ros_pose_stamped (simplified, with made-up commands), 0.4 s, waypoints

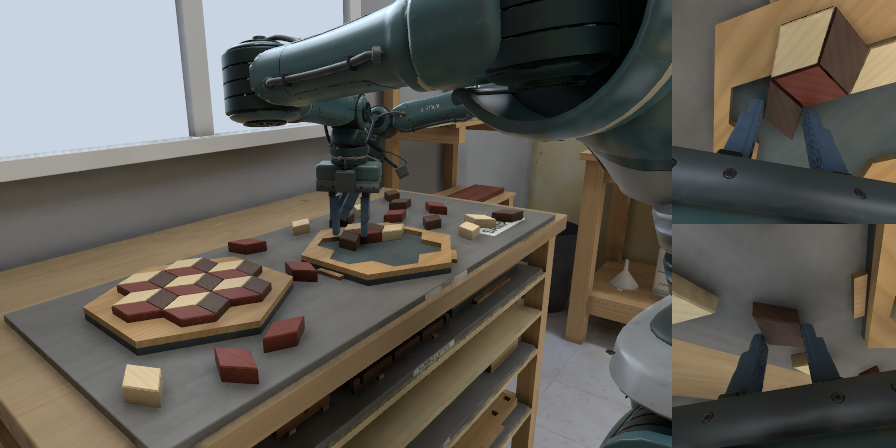R 658 -54 41, 20 39 -90, -89 46 0, 35. L 511 39 55, 1 0 -100, -76 -65 0, 41. Base. Camera -160 575 314, 77 -58 -28, -61 -80 -2
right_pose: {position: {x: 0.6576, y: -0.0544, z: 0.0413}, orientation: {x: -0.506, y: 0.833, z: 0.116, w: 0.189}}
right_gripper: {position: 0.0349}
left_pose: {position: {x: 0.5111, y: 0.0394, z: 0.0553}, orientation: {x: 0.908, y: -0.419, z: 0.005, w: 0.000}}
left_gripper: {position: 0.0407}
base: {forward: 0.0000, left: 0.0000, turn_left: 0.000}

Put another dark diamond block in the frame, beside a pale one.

right_pose: {position: {x: 0.6576, y: -0.0544, z: 0.0503}, orientation: {x: -0.506, y: 0.833, z: 0.116, w: 0.189}}
right_gripper: {position: 0.0000}
left_pose: {position: {x: 0.5111, y: 0.0394, z: 0.0652}, orientation: {x: 0.910, y: -0.414, z: 0.006, w: 0.001}}
base: {forward: -0.0004, left: 0.0001, turn_left: 0.000}
